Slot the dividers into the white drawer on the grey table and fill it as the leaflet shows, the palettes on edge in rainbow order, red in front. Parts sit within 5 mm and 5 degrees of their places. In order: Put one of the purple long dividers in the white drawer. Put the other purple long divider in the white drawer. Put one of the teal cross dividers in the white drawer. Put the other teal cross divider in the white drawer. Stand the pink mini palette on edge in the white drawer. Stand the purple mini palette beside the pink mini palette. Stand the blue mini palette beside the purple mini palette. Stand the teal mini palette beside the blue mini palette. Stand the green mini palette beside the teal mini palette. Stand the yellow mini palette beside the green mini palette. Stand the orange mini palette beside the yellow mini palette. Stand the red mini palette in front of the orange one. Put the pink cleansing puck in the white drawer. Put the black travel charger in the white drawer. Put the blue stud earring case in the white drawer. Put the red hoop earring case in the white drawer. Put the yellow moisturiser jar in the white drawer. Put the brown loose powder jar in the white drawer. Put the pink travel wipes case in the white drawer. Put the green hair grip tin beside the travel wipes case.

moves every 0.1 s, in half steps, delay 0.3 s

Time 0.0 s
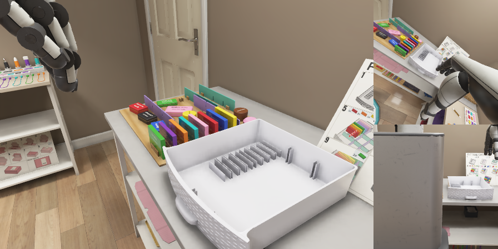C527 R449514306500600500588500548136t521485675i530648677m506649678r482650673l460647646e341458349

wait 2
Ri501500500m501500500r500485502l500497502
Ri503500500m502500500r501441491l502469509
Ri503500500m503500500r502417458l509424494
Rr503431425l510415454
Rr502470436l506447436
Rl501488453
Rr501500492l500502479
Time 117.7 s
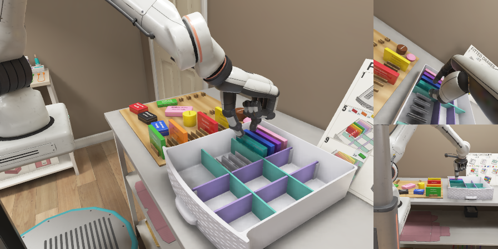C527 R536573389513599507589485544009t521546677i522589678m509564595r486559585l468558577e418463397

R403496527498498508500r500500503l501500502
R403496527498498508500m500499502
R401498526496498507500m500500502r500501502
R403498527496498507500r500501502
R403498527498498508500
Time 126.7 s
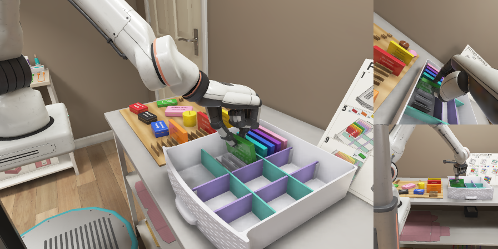C527 R530579384522597506587477543000t518553676i523583677m509564589r486561579l469559573e414461396

R504506503
R500500502500500502500
hold
hold
Rt501507498i501492498
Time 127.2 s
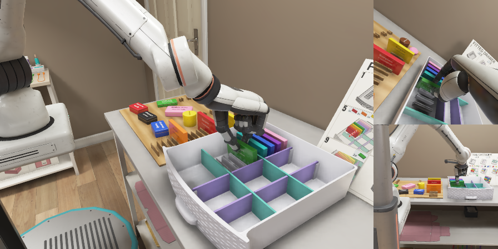C527 R532582385515599506589484543000t518553676i523583677m509564589r486561579l469559573e418464395

R494498499t500502499i500497499
R494496499t500499500i500501500
R496492501t500499500i500501500
R496488501t500498500i500501500
R498482502t500498500i500501499
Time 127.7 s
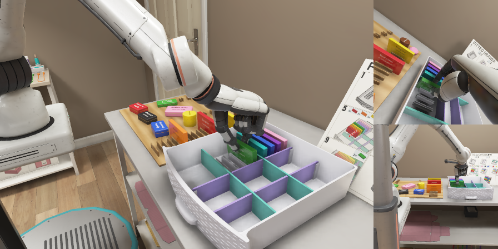C527 R532582384515599507589484543000t518552676i523584678m509564589r486561579l469559573e418464395

R498476500t500498500
R497468504t501498500i500501500m500500501r500500501l500500501
R496454520t502496501i499501501m500500503r500500504l500500504
R497444542500498502500t503497501m500498510r500499506l501497507
R497462573497498505500t502497500m500499506r500497510l501498504
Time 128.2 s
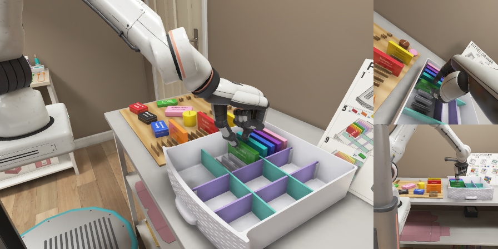C527 R532578384515599506589484543004t517549676i523586677m509564589r486561580l469559573e417462396

R496488597496498509500t502499500m499499509l501497506
R495502611496496509500t501499500i500501500m499500508r500500503l501498504
R498502608496496507500r500500503l501498504
R498502608496496507500l501500503
R496504607496496507500m500500502
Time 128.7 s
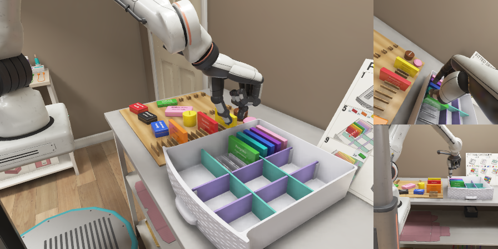C527 R531570402510599505589489544008t521546676i522587678m509562599r486558591l469556581e412458403

R496504599496496507500r500499502
R497506585497496505500r500499501
R498516551
R498522520502500500500
R498514502
